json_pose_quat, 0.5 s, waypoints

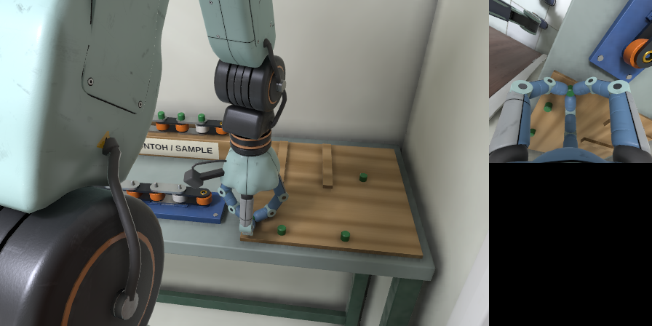R 329 -83 860, 0 0 -100, 100 0 0, 10, tips 0 -13 131, 11 6 131, -11 6 131. Base. Camera -169 -153 1326, 81 13 -57, 15 -99 -1
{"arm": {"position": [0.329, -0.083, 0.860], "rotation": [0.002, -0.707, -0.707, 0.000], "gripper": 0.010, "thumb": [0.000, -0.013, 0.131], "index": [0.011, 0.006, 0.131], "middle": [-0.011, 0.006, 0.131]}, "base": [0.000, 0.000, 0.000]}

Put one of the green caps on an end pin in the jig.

{"arm": {"position": [0.331, -0.069, 0.884], "rotation": [0.001, -0.708, -0.706, 0.001], "gripper": 0.000, "thumb": [0.000, -0.005, 0.126], "index": [0.000, 0.001, 0.124], "middle": [-0.001, 0.000, 0.123]}}
